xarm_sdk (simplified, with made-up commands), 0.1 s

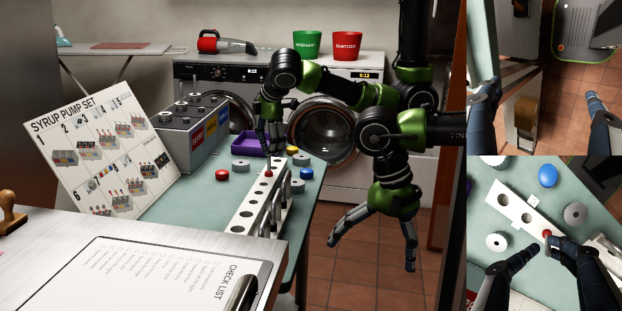R 392 -157 898, 0 0 -100, -67 74 0, 12, tips 0 -15 145, 12 13 147, -12 14 147. L 130 219 846, 25 0 -97, -97 3 -25, 126, tips 0 75 145, 12 -74 147, -12 -74 147. Base. Camera 181 1076 1340, 23 -91 -34, -97 -24 -1
right.set_servo_cartesian([392.3, -156.8, 898.1, -180.0, -0.1, -137.9])
right.set_gripper_position(78)
right.move_thumb(0.0, -15.4, 145.1)
right.move_index(11.5, 12.8, 146.9)
right.move_middle(-11.5, 13.7, 146.5)
left.set_servo_cartesian([129.6, 218.5, 846.0, -165.4, 0.4, -91.5])
left.set_gripper_position(850)
left.move_thumb(0.0, 75.2, 145.4)
left.move_index(11.5, -74.0, 146.6)
left.move_middle(-11.5, -74.0, 146.6)
base.move(0.0, 0.0, 0.0)

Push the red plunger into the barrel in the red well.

right.set_servo_cartesian([392.6, -156.7, 894.7, -179.9, 0.0, -137.9])
right.set_gripper_position(21)
right.move_thumb(0.0, -11.5, 145.6)
right.move_index(11.5, 6.8, 146.9)
right.move_middle(-11.5, 8.8, 146.5)
left.set_servo_cartesian([129.4, 218.7, 845.9, -165.4, 0.4, -91.5])
left.move_index(11.5, -74.1, 146.5)
left.move_middle(-11.5, -74.1, 146.5)
base.move(0.0, 0.1, 0.0)
